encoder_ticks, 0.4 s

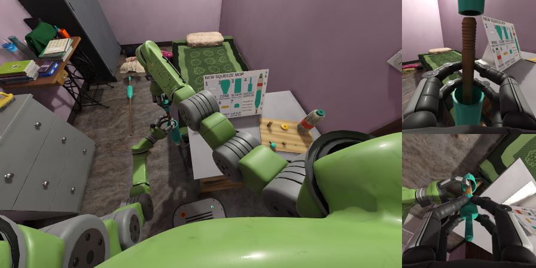R joints -24 55 31 16 133 129 -151, 643 50 1058, -1 -1 -100, 63 -78 0, 3, tips 19 -9 145, 18 10 145, -18 12 145, -18 -12 145. L joints 5 9 1 68 -98 59 150, 639 52 916, 70 -71 -4, -71 -70 0, 15, tips 19 14 145, 18 -18 146, -18 -18 146, -18 14 146. Torso joints 768. Base. Camera 101 -15 1598, 50 -12 -86, -23 -97 0
1775,2675,2402,2228,3564,3514,329,3,19,-9,145,18,10,145,-18,12,145,-18,-12,145,2103,2149,2058,2823,927,2719,3756,15,19,14,145,18,-18,146,-18,-18,146,-18,14,146,768,0,0,2048

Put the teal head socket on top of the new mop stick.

1775,2658,2379,2251,3585,3481,349,0,18,2,140,18,-8,136,-18,-7,136,-18,8,135,2103,2148,2057,2823,928,2721,3756,1,19,-20,123,18,30,110,-18,31,111,-18,-32,111,768,0,0,2048
